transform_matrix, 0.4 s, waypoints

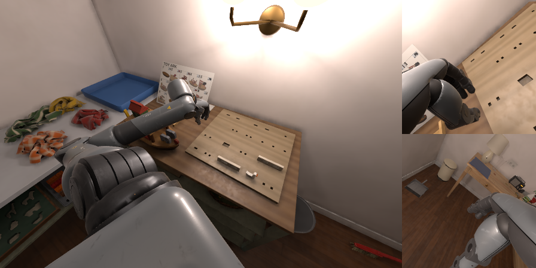R 422 -437 341, 0 0 -100, 36 -93 0, 96, tips 17 -13 122, 29 106 123, 6 107 125, -18 107 121. L 425 466 182, 4 1 -100, -96 -29 -4, 27, tips 16 -25 123, 25 -68 125, 6 -69 125, -13 -41 66. Base. Head 52 46. Camera 100 63 613, 43 55 -72, 78 -62 0
right matrix: 0.932 0.364 -0.001 0.422 0.364 -0.932 0.002 -0.437 0.000 -0.002 -1.000 0.341; gripper: 0.096; thumb: 0.017 -0.013 0.122; index: 0.029 0.106 0.123; middle: 0.006 0.107 0.125; ring: -0.018 0.107 0.121
left matrix: 0.287 -0.957 0.039 0.425 -0.958 -0.286 0.012 0.466 0.000 -0.040 -0.999 0.182; gripper: 0.027; thumb: 0.016 -0.025 0.123; index: 0.025 -0.068 0.125; middle: 0.006 -0.069 0.125; ring: -0.013 -0.041 0.066
base: 0.000 0.000 0.000
head: 0.899 0.799

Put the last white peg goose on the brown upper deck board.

right matrix: 0.932 0.364 -0.001 0.421 0.364 -0.932 0.003 -0.437 0.000 -0.003 -1.000 0.340
left matrix: 0.296 -0.955 0.025 0.470 -0.955 -0.296 0.001 0.328 0.006 -0.024 -1.000 0.142; index: 0.025 -0.069 0.125; middle: 0.006 -0.068 0.124; ring: -0.013 -0.041 0.067
